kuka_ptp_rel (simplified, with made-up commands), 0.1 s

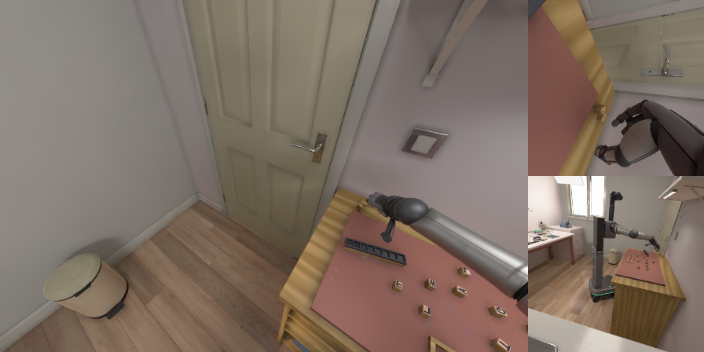R joints 102 79 67 97 -126 -38 -2, 561 -409 927, 28 -53 -80, 88 47 0, 23, tips 13 15 105, 13 64 105, 6 37 62, -9 34 55. Torso joints 759. Base. Head 0 40. Camera 136 -3 1442, 76 0 -64, 0 -100 0

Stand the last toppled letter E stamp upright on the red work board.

PTP_REL {A1 -1.26, A2 -3.69, A3 -0.22, A4 -3.18, A5 -1.22, A6 -0.15, A7 3.31}
GRIP(23.3)
